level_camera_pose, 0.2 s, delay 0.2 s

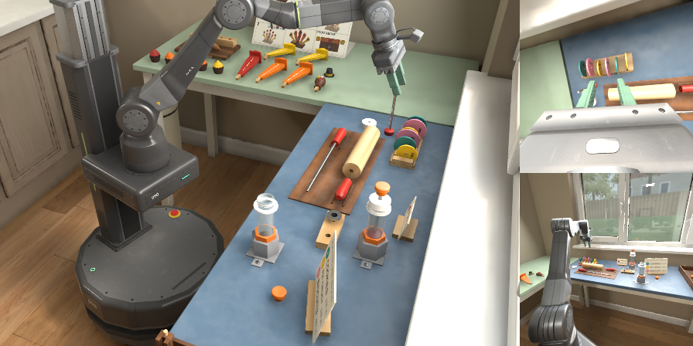R 386 631 1289, 40 92 -1, -44 18 -88, 40. Camera 852, 0 58 81, 100 0 0
R596658572540592499456518412040

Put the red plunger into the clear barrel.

R602663593545589504497506400040
